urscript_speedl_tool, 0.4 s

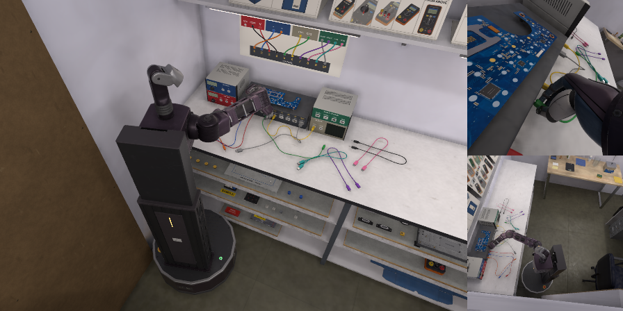R 153 1277 1404, -4 97 23, 88 14 -44, 7, tips 12 30 104, 17 50 105, 2 48 106, -11 43 102, -23 43 92. Base. Camera 2125, -2 76 65, 100 3 0

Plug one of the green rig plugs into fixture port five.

speedl(in_tool([0.017, -0.002, 0.001, 0.00, 0.00, 0.00]), a=5)
rq_move(255)
set_thumb([0.000, 0.003, 0.000])
set_index([0.000, 0.000, 0.000])
set_middle([0.000, -0.003, -0.001])
set_ring([0.001, -0.008, -0.005])
set_little([0.000, -0.002, 0.000])
set_base([0.000, 0.000, 0.000])
